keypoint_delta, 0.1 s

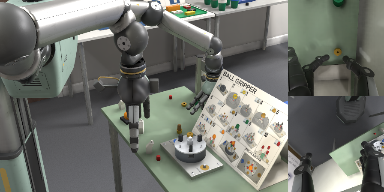R -42 501 793, 0 100 0, 5 0 100, 126, tips 0 -75 145, 23 74 147, 0 74 147, -23 74 147. L 267 848 1475, 0 100 -1, 96 0 27, 34, tips 0 27 145, 23 -102 130, 0 -25 147, -23 -102 129. Base. Camera 897, -2 46 89, 100 4 0

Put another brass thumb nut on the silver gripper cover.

R500500500i500500500 L502507501503500504495500500t500500500i500500500m500500500r500500500 B500500500
